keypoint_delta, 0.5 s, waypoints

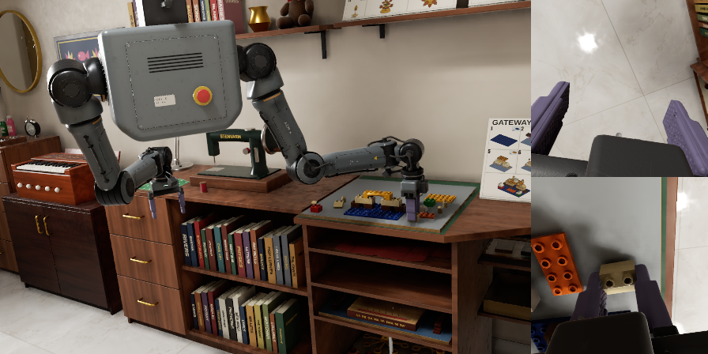R 421 572 1586, 0 100 0, -50 0 -87, 30. L -408 558 1809, 0 100 0, 93 0 36, 94. Base. Camera 1367, -2 25 97, 100 9 0

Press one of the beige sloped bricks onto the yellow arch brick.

R464441547485499472515499525 L500500500 B500500500
